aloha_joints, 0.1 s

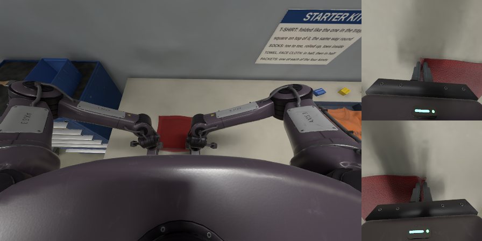R joints 68 24 -117 110 -62 -32 85, 281 -70 15, 3 0 -100, -100 3 -3, 6. L joints 74 36 -124 116 -53 -32 71, 286 136 15, 4 -1 -100, 100 -3 4, 6. Torso joints 845. Base. Head 0 63. Camera 117 0 716, 45 0 -89, 0 -100 0
[1.294, 0.630, -2.172, 2.020, -0.916, -0.551, 1.244, 0.05, 1.195, 0.422, -2.036, 1.920, -1.080, -0.558, 1.477, 0.05, 0.845, 0.000, 0.000, 0.000, -0.001, 1.100]

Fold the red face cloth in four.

[1.294, 0.628, -2.170, 2.006, -0.914, -0.540, 1.235, 0.05, 1.195, 0.423, -2.037, 1.910, -1.074, -0.558, 1.466, 0.05, 0.845, 0.000, 0.000, 0.000, 0.001, 1.099]
